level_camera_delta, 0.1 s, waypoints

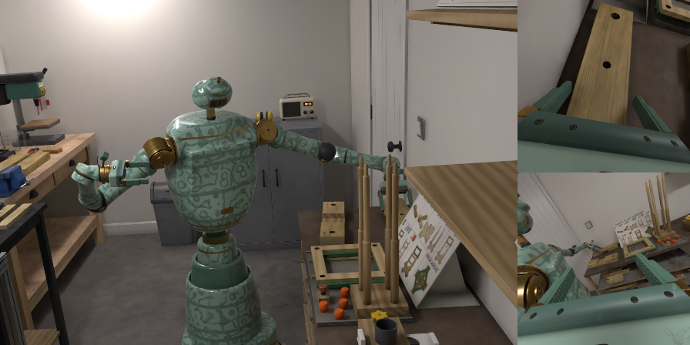R -440 534 1811, 99 7 14, 12 23 -97, 110. L 535 862 2138, -1 71 -70, -100 0 1, 110. Base. Camera 911, -2 30 95, 100 7 0

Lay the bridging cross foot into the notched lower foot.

R500500500 L500522500500500500500 B500500500
